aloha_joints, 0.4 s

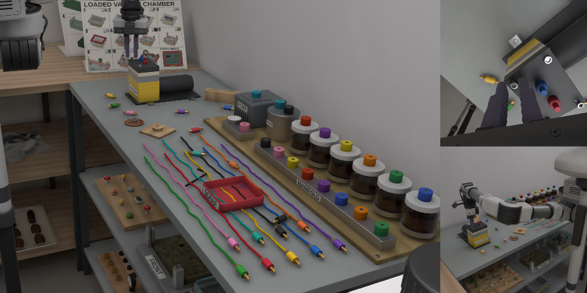R joints -79 101 88 94 79 91 -71, 699 277 149, 0 0 -100, 83 -56 0, 16. Torso joints 655. Base. Camera -174 -1436 680, 54 73 -41, 82 -58 5
[-1.375, 1.770, 1.536, 1.642, 1.373, 1.592, -1.244, 0.15, 0.655, 0.000, 0.000, 0.000]

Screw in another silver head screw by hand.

[-1.374, 1.823, 1.591, 1.640, 1.324, 1.537, -2.074, 0.15, 0.655, 0.000, 0.000, 0.000]
